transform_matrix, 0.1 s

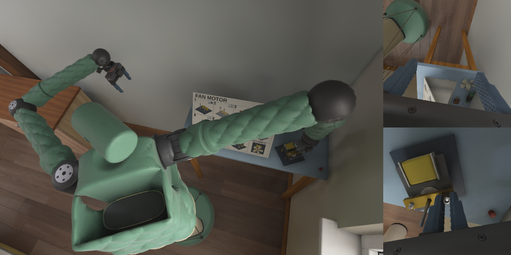R 23 -857 96, 0 0 -100, -2 -100 0, 10. L 622 8 383, -12 -17 -98, 82 -58 0, 90. Base. Camera -311 -313 1296, 49 1 -87, -24 -96 -15
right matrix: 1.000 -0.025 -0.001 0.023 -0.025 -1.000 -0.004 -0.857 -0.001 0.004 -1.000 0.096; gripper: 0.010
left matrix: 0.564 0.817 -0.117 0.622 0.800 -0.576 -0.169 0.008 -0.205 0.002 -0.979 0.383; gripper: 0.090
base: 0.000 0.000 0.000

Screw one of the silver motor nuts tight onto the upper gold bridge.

right matrix: 0.888 -0.460 -0.004 0.023 -0.460 -0.888 -0.003 -0.856 -0.002 0.004 -1.000 0.094; gripper: 0.007
left matrix: 0.565 0.817 -0.116 0.622 0.800 -0.576 -0.168 0.008 -0.205 0.002 -0.979 0.383
